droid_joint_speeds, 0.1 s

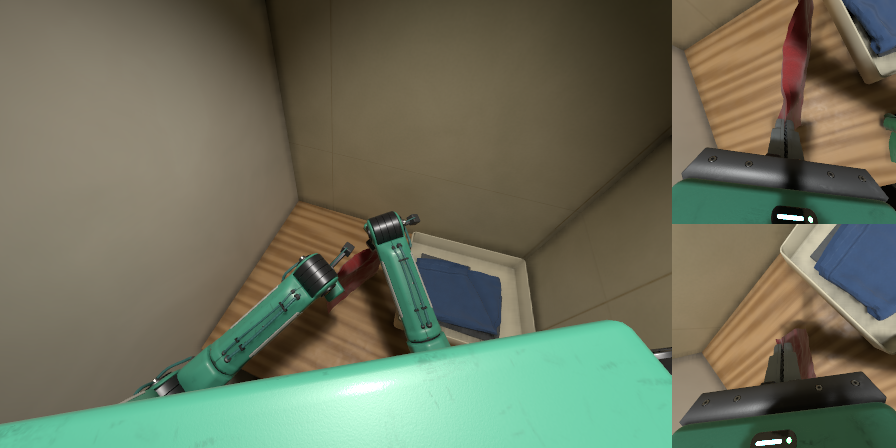R joints 6 0 -11 110 -12 -95 72, 550 -216 236, 38 -17 -91, -85 -45 -28, 2. L joints 17 9 -56 111 6 -92 -5, 452 -42 234, 38 -17 -91, -85 -46 -27, 2. Torso joints 921. Base. Head -9 52. Camera 129 -11 905, 61 -9 -79, -15 -99 0

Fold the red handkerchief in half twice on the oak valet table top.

[0.06, -0.05, -0.02, -0.32, -0.04, 0.24, 0.07, 0.95, 0.02, 0.04, 0.12, -0.25, 0.18, 0.25, -0.07, 0.96, 0.000, 0.000, 0.000, 0.00, 0.00, 0.00]
